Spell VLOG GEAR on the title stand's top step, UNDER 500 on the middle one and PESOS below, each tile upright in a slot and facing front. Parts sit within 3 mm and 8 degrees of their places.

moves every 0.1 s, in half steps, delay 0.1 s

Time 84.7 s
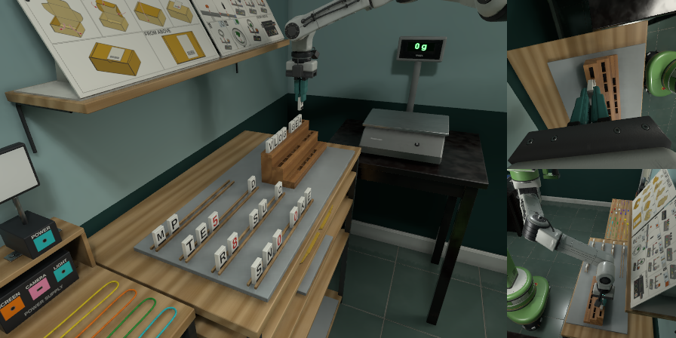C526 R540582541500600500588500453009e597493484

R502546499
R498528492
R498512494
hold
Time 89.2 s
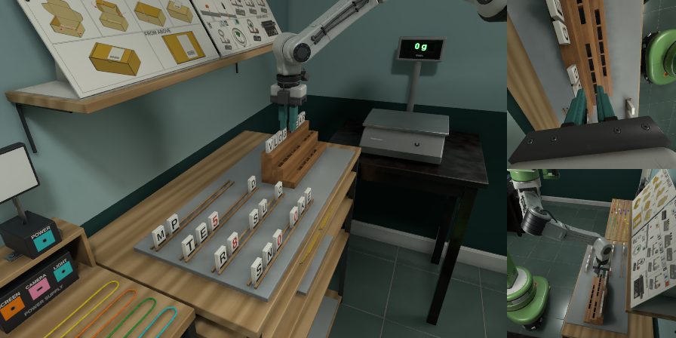C526 R522590490500600500588500453021e595485483

R463534396
R462534399
R462538399
R462540399e436542489
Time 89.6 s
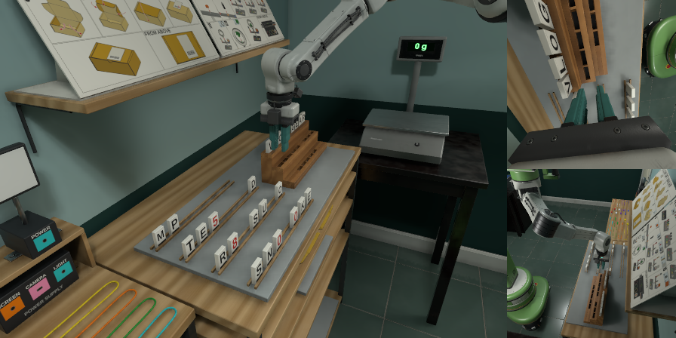C526 R514597468500600500588500453021e585491483

R464540400
R465538404
R469538409
R471534421e442538476
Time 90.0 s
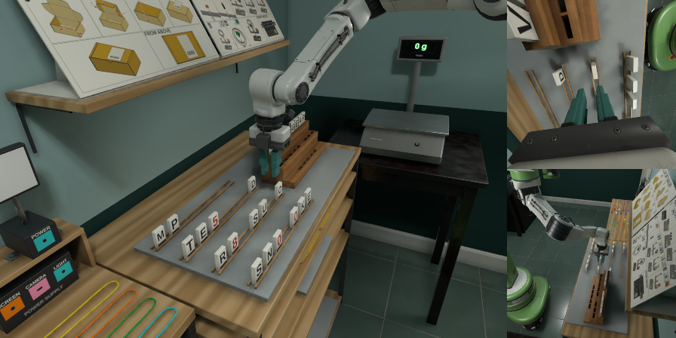C526 R507605447500600500588500453021e572501480

R475528434e451530478
R484518455e470524484
R492508473
R497504490
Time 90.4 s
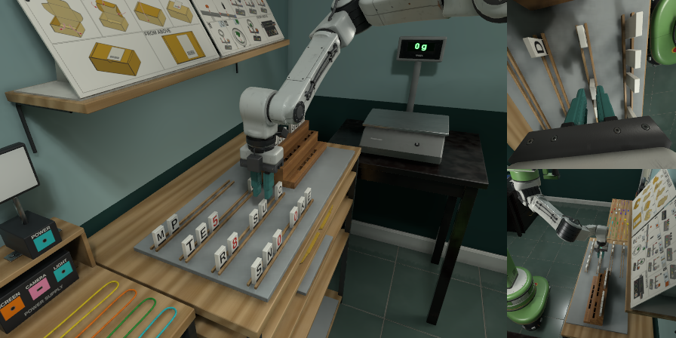C526 R501611433500600500588500453021e562508475

hold
R500500500
hold
hold
R500516500
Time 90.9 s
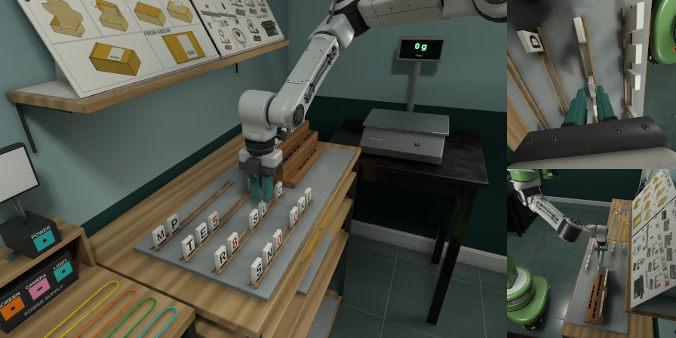C526 R501612432500600500588500453021e561509475

R502530499
R502532499
R500522500
hold
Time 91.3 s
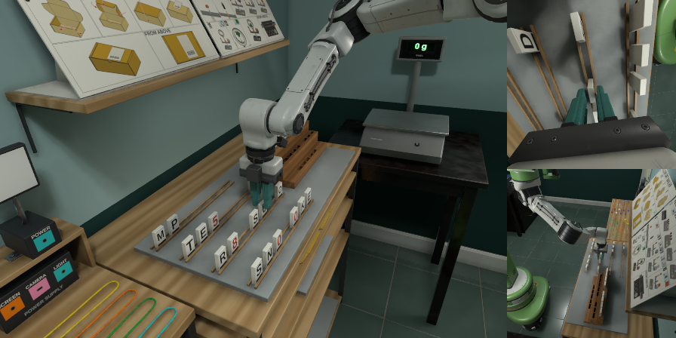C526 R501617432500600500588500453021e561513474

R500502500
hold
R500500500500500500479
hold
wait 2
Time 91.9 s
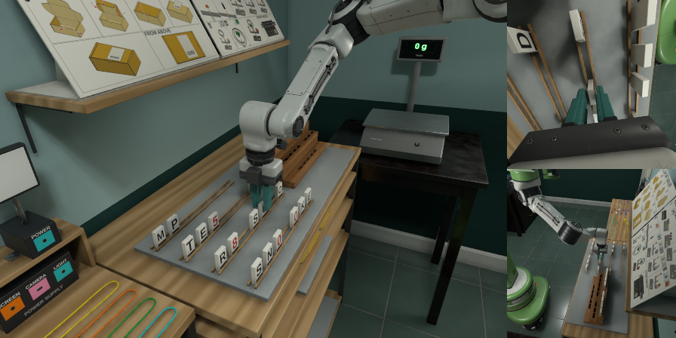C526 R501618432500600500588500453016e561514474

hold
hold
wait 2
R500480500
R503460503
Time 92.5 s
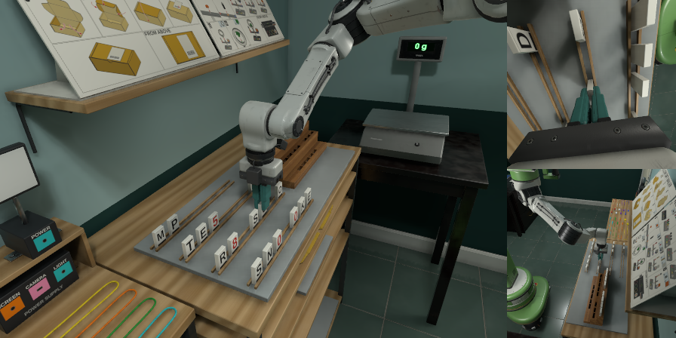C526 R501618432500600500588500453009e561514474

R511452522
R518454543e529450520
R527458565
R532462580
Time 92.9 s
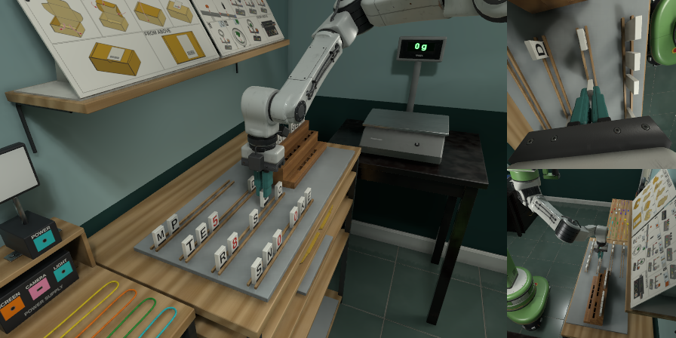C526 R503610436500600500588500453009e565506477

R537466591
R538470595
R536478595
R531484593e545466509
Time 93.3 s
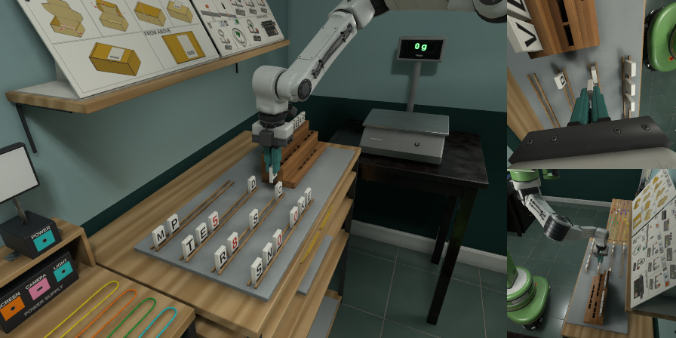C526 R510602454500600500588500453009e578497482

R525492585
R517498572
R511504549
R505506528
